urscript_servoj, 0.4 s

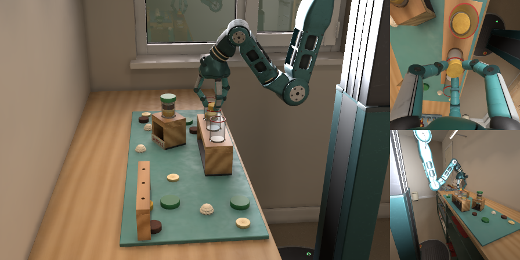R joints -6 4 139 -19 -106 -162, 386 -1 200, 0 0 -100, -92 39 0, 32, tips 0 -24 152, 21 12 152, -21 12 152. Torso joints 787. Base. Camera 599 1333 703, -10 -91 -40, -99 11 0
servoj([-0.1132, 0.0679, 2.4267, -0.3367, -1.8519, -2.8315])
rq_move(199)
set_thumb([0.000, -0.024, 0.152])
set_index([0.021, 0.012, 0.152])
set_middle([-0.021, 0.012, 0.152])
set_torso([0.787])
set_base([0.000, 0.000, 0.0000])

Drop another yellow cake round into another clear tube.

servoj([-0.1132, 0.0669, 2.4282, -0.3368, -1.8505, -2.8312])
rq_move(188)
set_thumb([0.000, -0.027, 0.152])
set_index([0.024, 0.014, 0.152])
set_middle([-0.024, 0.014, 0.152])
set_base([0.000, 0.000, 0.0002])
